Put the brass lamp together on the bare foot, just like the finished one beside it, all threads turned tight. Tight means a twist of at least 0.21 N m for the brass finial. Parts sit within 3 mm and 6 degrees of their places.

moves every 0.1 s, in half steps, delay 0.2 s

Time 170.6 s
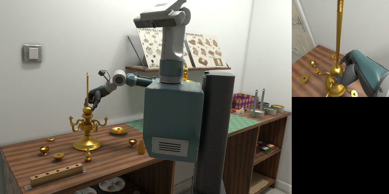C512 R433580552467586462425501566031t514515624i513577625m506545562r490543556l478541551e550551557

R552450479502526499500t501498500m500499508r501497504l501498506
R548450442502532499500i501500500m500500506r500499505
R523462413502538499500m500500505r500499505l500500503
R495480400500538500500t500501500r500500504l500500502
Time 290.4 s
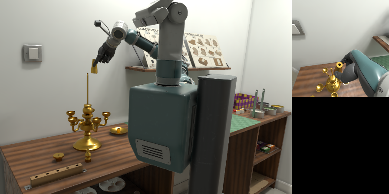C512 R439523550452587488482504598011t518529624i515565625m506545562r490543556l478542551e542518541

hold
hold
R501498494500502500500
hold
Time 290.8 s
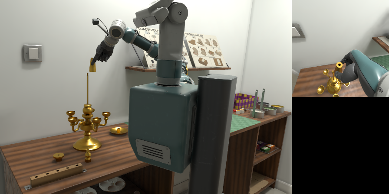C512 R438522550451587489484503599011t516529624i515565625m506545562r490543556l478542551e539517541

hold
hold
hold
R505496496
hold
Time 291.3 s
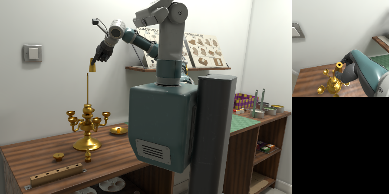C512 R438522550451587489484504599011t516529624i515565625m506545562r490543556l478542551e539516541

R503494495
hold
hold
hold
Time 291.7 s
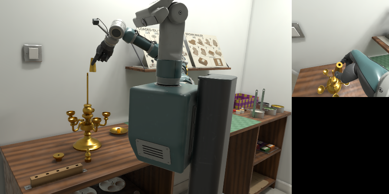C512 R438522550451587489484504599011t516529624i515565625m506545562r490543556l478542551e540517541

R487498493504500499500
R474500490507500499500
R472500487507500499500t501523492
R479500489506500501500
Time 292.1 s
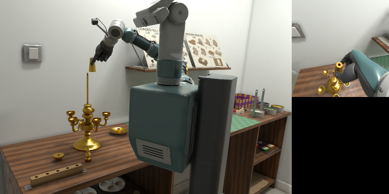C512 R436522550452587491484502599011t516529624i515565625m506545562r490543556l478542551e539516541

R488498494
R495498497
R499500496
R500504497
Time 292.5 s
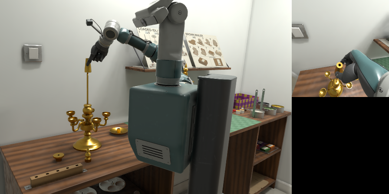C512 R432523549452587494484499599011t514529624i515565625m506545562r490543556l478542551e534515540

R502504499
R503504500
R502506499
R501504494
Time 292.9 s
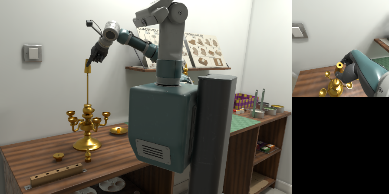C512 R432524549452587493484499599011t514529624i515565625m506545562r490543556l478542551e534516540

R502502493
hold
hold
hold
